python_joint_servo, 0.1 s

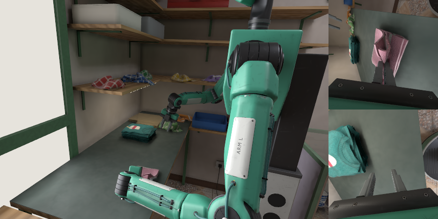R joints 24 48 -52 118 33 -85 -31, 480 -248 932, 28 -3 -96, -96 6 -28, 39. L joints -2 33 -22 91 92 -56 3, 463 174 842, 19 -84 -50, -6 50 -86, 4. Torso joints 823. Base. Camera 144 827 1387, 30 -91 -28, -95 -32 5
right.servo_j([0.416, 0.834, -0.907, 2.066, 0.574, -1.478, -0.539])
right.gripper.move(0.039)
left.servo_j([-0.027, 0.568, -0.380, 1.593, 1.598, -0.984, 0.046])
left.gripper.move(0.004)
torso.move(0.823)
base.move(0.000, 0.000, 0.000)

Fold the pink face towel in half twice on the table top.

left.servo_j([-0.022, 0.568, -0.385, 1.598, 1.592, -0.984, 0.062])
left.gripper.move(0.019)
